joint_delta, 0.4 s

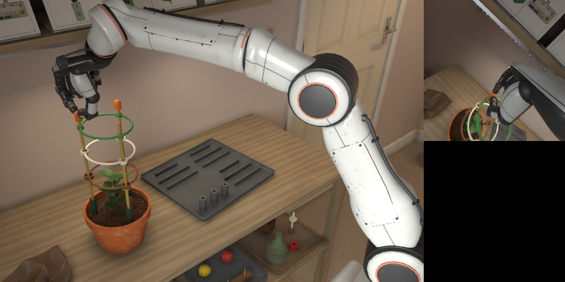R joints -21 25 62 -31 63 4, 766 250 408, 8 0 -100, 99 8 8, 3, tips 24 48 155, 26 81 157, 9 64 89, -15 61 80, -31 59 72. Torso joints 526. Camera -91 653 887, 61 -60 -52, -70 -71 1

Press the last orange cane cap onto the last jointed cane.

R525453524512521463514t500488500i498513499m500499508r500498506l500498505
